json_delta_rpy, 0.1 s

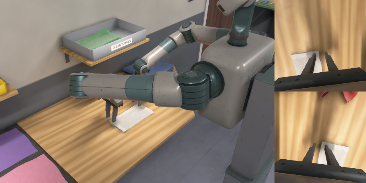R 624 -79 30, 13 1 -99, -99 0 -13, 39. L 629 128 29, 12 0 -99, 99 0 12, 39. Base. Camera -296 901 1015, 57 -61 -56, -73 -68 0

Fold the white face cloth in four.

{"right": {"position": {"x": 1.5, "y": 0.4, "z": 5.6}, "grip": 0.33}, "left": {"position": {"x": 1.0, "y": 0.0, "z": 6.0}, "grip": 0.33}}
